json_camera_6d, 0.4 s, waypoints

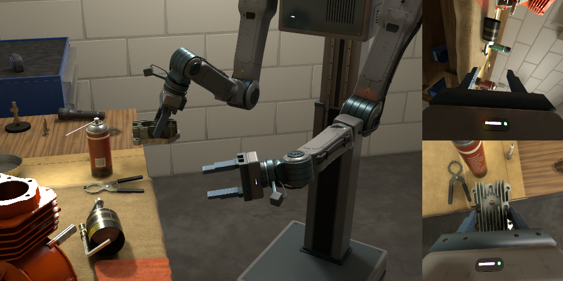R -156 -39 1509, -42 85 34, -11 -41 90, 73. L -2 100 1228, -99 16 3, -15 -82 -56, 66. Camera 709, -1 -91 -41
{"right": {"position": [-0.156, -0.039, 1.509], "rotation": [-0.903, -0.339, -0.265, -0.110, -0.414, 0.904], "gripper": 0.073}, "left": {"position": [-0.002, 0.100, 1.228], "rotation": [0.059, 0.555, -0.830, -0.148, -0.817, -0.557], "gripper": 0.066}}

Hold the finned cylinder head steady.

{"right": {"position": [-0.142, 0.020, 1.355], "rotation": [-0.906, -0.385, -0.178, -0.005, -0.410, 0.912], "gripper": 0.063}, "left": {"position": [-0.071, 0.077, 1.248], "rotation": [-0.059, 0.414, -0.908, -0.011, -0.910, -0.414], "gripper": 0.066}}
